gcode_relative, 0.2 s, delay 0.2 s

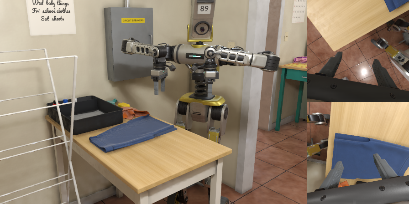R 430 -66 250, 0 0 -100, 100 8 0, 70. L 361 184 251, 0 0 -100, -91 -42 0, 70. Base. Camera 1753 669 631, -83 -49 -28, -50 86 -1

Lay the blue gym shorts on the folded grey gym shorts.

M100 (base) 13.8 0.0 0.7
